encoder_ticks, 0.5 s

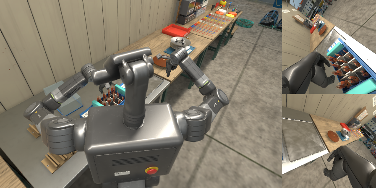R joints 62 50 -41 105 49 -95 45, 525 -299 1120, 0 0 -100, 98 -18 0, 14, tips 15 27 124, 15 67 125, 6 44 74, -10 40 66, -21 39 59. L joints 56 37 -49 118 51 -86 15, 457 109 1061, 13 14 -98, -72 69 0, 19, tips 15 -23 124, 16 -71 126, 6 -44 74, -10 -41 66, -22 -39 60. Torso joints 379. Base. Camera -325 55 1753, 72 -16 -68, -15 -99 7
2756,2614,1581,3240,2600,966,2561,14,15,27,124,15,67,125,6,44,74,-10,40,66,-21,39,59,2686,2465,1492,3390,2626,1067,2217,19,15,-23,124,16,-71,126,6,-44,74,-10,-41,66,-22,-39,60,379,0,0,2048

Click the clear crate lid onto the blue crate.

2755,2616,1582,3243,2601,966,2563,14,15,27,124,15,67,125,6,44,74,-10,40,66,-21,39,59,2770,2364,1492,3130,2664,1118,2094,19,15,-23,124,15,-71,126,6,-43,74,-10,-41,65,-21,-39,60,379,0,0,2048
